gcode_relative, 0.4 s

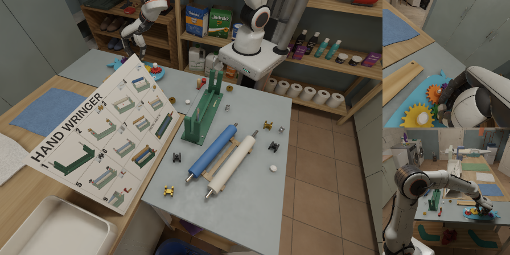R 616 -290 69, 0 0 -100, 48 -88 0, 11, tips 21 50 176, 34 83 178, 9 81 177, -14 60 80, -31 59 73. Base. Camera 984 503 593, -40 -43 -81, -73 68 0

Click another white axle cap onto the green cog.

G91 G1 X-0.3 Y1.0 Z-4.9 A0.0 B0.0 C0.0 S0.0
